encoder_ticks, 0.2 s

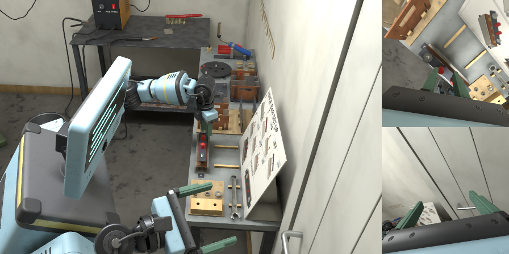R joints 62 101 33 135 77 -64 -108, 413 -342 1260, 99 8 -7, 5 -96 -29, 110. L joints 136 37 -86 71 -88 99 43, 639 283 944, 8 1 -100, 16 -99 1, 34. Torso joints 288. Base. Camera 212 -747 1827, 26 75 -61, 95 -32 1
2754,3196,2419,3589,2928,1320,815,110,3593,2470,1068,2858,1049,3180,2542,34,288,0,0,2048

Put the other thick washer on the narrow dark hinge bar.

2754,3196,2419,3589,2928,1320,815,110,3591,2451,1074,2948,1028,3150,2650,34,288,0,0,2048
